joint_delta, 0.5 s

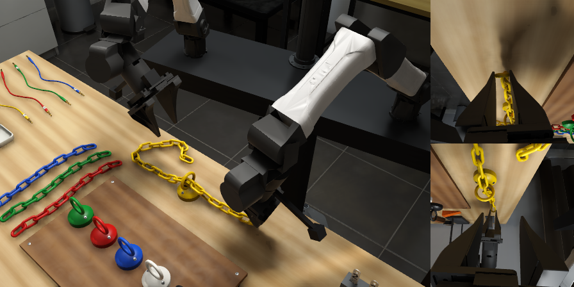R joints 10 19 103 43 47 -62, 423 -148 909, 7 70 -71, -98 18 8, 50. L joints 19 51 66 62 68 -78, 488 124 818, -12 -36 -93, 99 -14 -8, 20. Camera 991 332 1543, -62 -38 -69, -51 86 -2

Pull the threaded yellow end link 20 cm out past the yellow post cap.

R500500500504502499500 L477494518508586469490
